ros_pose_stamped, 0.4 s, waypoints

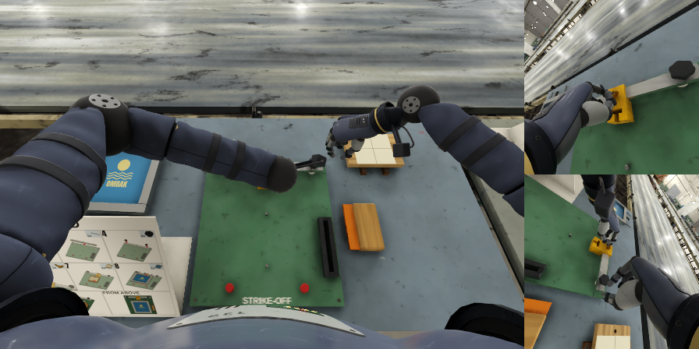R 508 -185 140, 1 0 -100, 23 97 0, 5, tips 15 33 125, 16 60 126, 6 44 74, -10 40 66, -22 39 60. L 473 2 70, 0 0 -100, -94 -35 0, 0, tips 33 -78 94, 19 -94 125, 5 -40 64, -10 -38 59, -22 -38 55. Base. Head 2 60. Camera 112 5 705, 50 2 -86, 3 -100 0
right_pose: {position: {x: 0.5085, y: -0.1848, z: 0.1402}, orientation: {x: 0.114, y: 0.993, z: -0.001, w: 0.004}}
right_gripper: {position: 0.0046}
right_thumb: {thumb_x: 0.0151, thumb_y: 0.0325, thumb_z: 0.1247}
right_index: {index_x: 0.0157, index_y: 0.0604, index_z: 0.1256}
right_middle: {middle_x: 0.0063, middle_y: 0.0438, middle_z: 0.0740}
right_ring: {ring_x: -0.0099, ring_y: 0.0402, ring_z: 0.0659}
right_little: {little_x: -0.0215, little_y: 0.0392, little_z: 0.0596}
left_pose: {position: {x: 0.4730, y: 0.0024, z: 0.0698}, orientation: {x: -0.822, y: 0.570, z: 0.001, w: 0.002}}
left_gripper: {position: 0.0000}
left_thumb: {thumb_x: 0.0325, thumb_y: -0.0782, thumb_z: 0.0941}
left_index: {index_x: 0.0188, index_y: -0.0944, index_z: 0.1251}
left_middle: {middle_x: 0.0054, middle_y: -0.0404, middle_z: 0.0635}
left_ring: {ring_x: -0.0098, ring_y: -0.0380, ring_z: 0.0586}
left_little: {little_x: -0.0221, little_y: -0.0375, little_z: 0.0547}
base: {forward: 0.0000, left: 0.0000, turn_left: 0.000}
head: {pan: 0.033, tilt: 1.046}

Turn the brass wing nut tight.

right_pose: {position: {x: 0.5112, y: -0.1869, z: 0.1379}, orientation: {x: 0.114, y: 0.993, z: 0.000, w: 0.002}}
right_gripper: {position: 0.0048}
right_thumb: {thumb_x: 0.0153, thumb_y: 0.0322, thumb_z: 0.1247}
right_index: {index_x: 0.0153, index_y: 0.0613, index_z: 0.1253}
right_middle: {middle_x: 0.0063, middle_y: 0.0436, middle_z: 0.0737}
right_ring: {ring_x: -0.0099, ring_y: 0.0402, ring_z: 0.0665}
right_little: {little_x: -0.0213, little_y: 0.0393, little_z: 0.0603}
left_pose: {position: {x: 0.4473, y: -0.0173, z: 0.0688}, orientation: {x: -0.817, y: 0.576, z: -0.001, w: -0.001}}
left_thumb: {thumb_x: 0.0324, thumb_y: -0.0781, thumb_z: 0.0940}
left_index: {index_x: 0.0318, index_y: -0.1144, index_z: 0.1192}
left_middle: {middle_x: 0.0054, middle_y: -0.0404, middle_z: 0.0634}
left_ring: {ring_x: -0.0098, ring_y: -0.0380, ring_z: 0.0585}
left_little: {little_x: -0.0216, little_y: -0.0378, little_z: 0.0547}
base: {forward: 0.0005, left: 0.0000, turn_left: 0.000}
head: {pan: 0.030, tilt: 1.044}
